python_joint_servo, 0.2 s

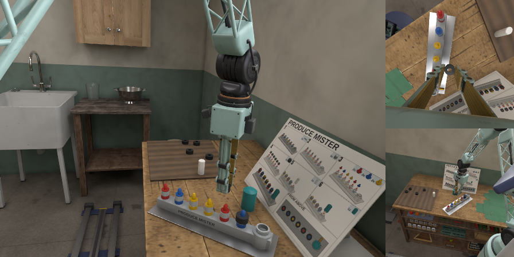R joints 0 31 120 1 28 -106, 680 7 986, 3 1 -100, 96 27 3, 34. Torso joints 148. Base. Camera 114 -346 1374, 71 62 -33, 67 -74 6
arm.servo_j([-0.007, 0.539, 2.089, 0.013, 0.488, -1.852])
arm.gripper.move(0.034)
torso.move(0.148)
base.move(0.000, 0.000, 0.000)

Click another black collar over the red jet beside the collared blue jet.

arm.servo_j([0.027, 0.514, 2.140, -0.010, 0.483, -1.866])
arm.gripper.move(0.024)
